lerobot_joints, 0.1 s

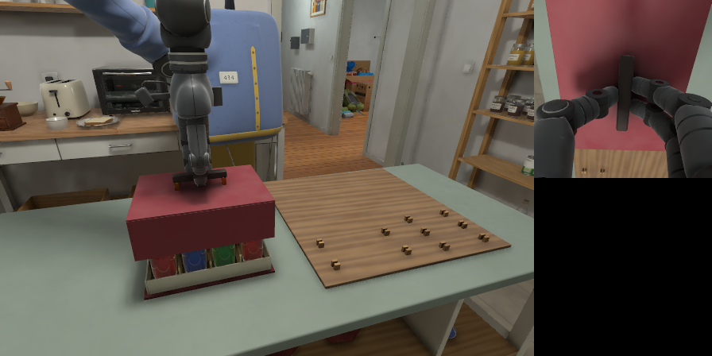R joints 132 42 -129 112 -71 24 -18, 709 -297 192, 0 0 -100, -99 14 0, 10, tips 0 -15 176, 15 17 178, -15 17 178. Torso joints 601. Base. Camera 1199 -388 404, -82 39 -42, 42 91 1
{"j1.pos": 131.9, "j2.pos": 42.5, "j3.pos": -129.1, "j4.pos": 112.5, "j5.pos": -71.2, "j6.pos": 23.5, "j7.pos": -18.2, "grip.pos": 7, "thumb_x.pos": 0.0, "thumb_y.pos": -15.3, "thumb_z.pos": 176.0, "index_x.pos": 15.2, "index_y.pos": 17.3, "index_z.pos": 177.6, "middle_x.pos": -15.2, "middle_y.pos": 17.3, "middle_z.pos": 177.8, "t1.pos": 601.2, "forward.pos": 0.0, "left.pos": 0.0, "turn_left.pos": 0.0}

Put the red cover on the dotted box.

{"j1.pos": 130.8, "j2.pos": 42.5, "j3.pos": -129.2, "j4.pos": 112.5, "j5.pos": -70.7, "j6.pos": 22.6, "j7.pos": -18.0, "grip.pos": 0, "thumb_x.pos": 0.0, "thumb_y.pos": 4.6, "thumb_z.pos": 166.9, "index_x.pos": 15.2, "index_y.pos": 1.3, "index_z.pos": 171.5, "middle_x.pos": -15.2, "middle_y.pos": 1.1, "middle_z.pos": 171.6, "t1.pos": 601.2, "forward.pos": 0.0, "left.pos": 0.0, "turn_left.pos": 0.0}
